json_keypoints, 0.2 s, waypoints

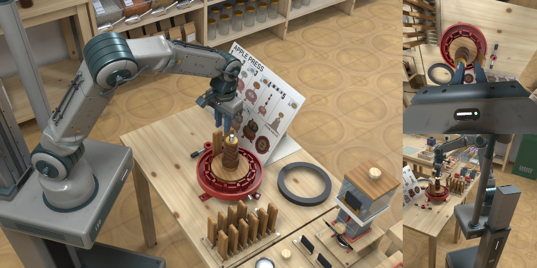R 461 275 1054, 0 1 -100, -88 48 0, 24. Base. Camera 647 -653 1936, -19 69 -70, 97 26 0
{"arm": {"points": [461.1, 274.1, 1174.2, 480.8, 264.2, 1054.2, 442.2, 285.3, 1054.2]}, "base": [0.0, 0.0, 0.000]}

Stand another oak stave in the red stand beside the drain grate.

{"arm": {"points": [485.3, 233.6, 1171.4, 507.3, 229.6, 1051.5, 464.1, 237.9, 1051.4]}, "base": [0.1, 0.0, -0.001]}
